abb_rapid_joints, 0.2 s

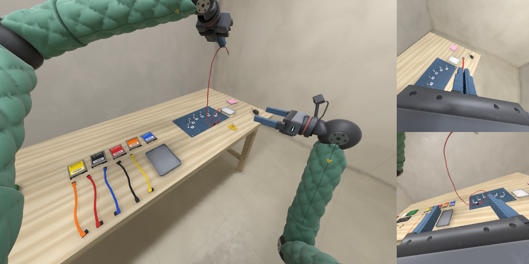R joints 17 14 19 144 -108 83 -6, 583 -242 309, 66 74 -8, 73 -67 -12, 110. L joints 112 30 -83 107 -108 65 53, 787 -86 516, 68 -44 -59, -55 -84 -1, 2. Torso joints 602. Camera 147 0 572, 78 1 -63, 1 -100 0
T_ROB_R: MoveAbsJ [17.2,13.9,19.0,143.7,-108.3,83.0,-5.7], vmax, fine, tool0;
T_ROB_R: g_MoveTo 110.0;
T_ROB_L: MoveAbsJ [111.7,30.1,-83.0,107.3,-108.4,64.7,52.9], vmax, fine, tool0;
T_ROB_L: g_MoveTo 2.5;
Set_torso [601.9];

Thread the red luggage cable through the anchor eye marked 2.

T_ROB_L: MoveAbsJ [111.3,31.5,-82.7,106.8,-107.9,64.4,51.5], vmax, fine, tool0;
T_ROB_L: g_MoveTo 0.3;
